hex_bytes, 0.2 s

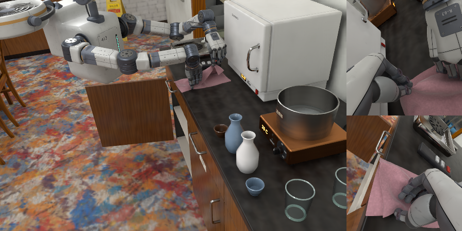R 23 679 1285, 4 100 -1, 1 1 100, 17, tips 15 31 125, 21 63 125, 4 63 125, -13 62 121, -28 63 109. L 137 607 1348, -1 100 -3, -37 2 93, 0, tips 14 -44 125, 22 -53 126, 3 -46 125, -13 -47 121, -27 -49 109. Camera 1494, -5 55 83, 100 10 0

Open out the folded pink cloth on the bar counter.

8048217FD800800800E4C8018318017FF7C08038017D08068007DA8017FF7D8800800800800800800800FFF800800800800800800800800800800800800800800800
